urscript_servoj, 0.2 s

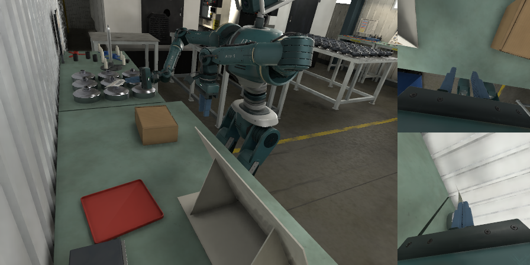R joints 83 63 -122 110 -40 -56 45, 569 -299 1016, 100 6 -8, 8 -10 99, 0. L joints 120 53 -120 128 101 -75 69, 352 201 1052, 0 0 -100, 0 -100 0, 36. Torso joints 463. Base. Camera 743 1002 1454, -37 -79 -49, -92 38 9
servoj([1.4451, 1.0972, -2.1330, 1.9239, -0.6908, -0.9743, 0.7918]) # right
rq_move(255) # right
servoj([2.1004, 0.9294, -2.0915, 2.2341, 1.7666, -1.3165, 1.2024]) # left
rq_move(172) # left
set_torso([0.463])
set_base([0.000, 0.000, 0.0000])

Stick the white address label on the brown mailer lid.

servoj([1.4452, 1.0926, -2.1323, 1.9231, -0.6851, -0.9775, 0.7872]) # right
servoj([2.0993, 0.9349, -2.0929, 2.2329, 1.7649, -1.3150, 1.1965]) # left
set_base([-0.005, -0.009, -0.0348])
